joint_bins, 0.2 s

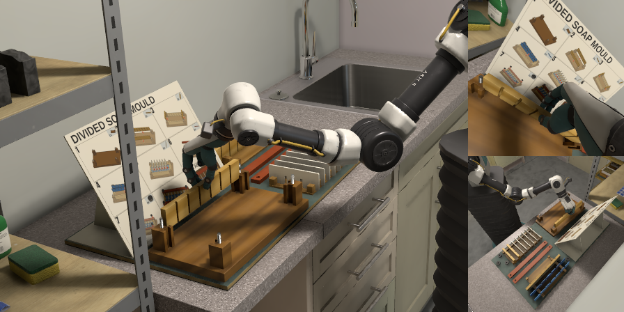R joints 39 4 75 -25 -88 46, 594 -345 120, 1 -1 -100, 60 -80 1, 8, tips 15 35 124, 23 59 125, 6 59 125, -10 43 56, -22 42 51. Torso joints 451. Base. Camera 1009 1096 815, -30 -87 -39, -94 35 -6

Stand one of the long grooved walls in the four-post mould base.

128 128 128 128 128 128 0 128 128 128 128 128 128 128 128 128 128 128 128 128 128 128 128 128 128 128
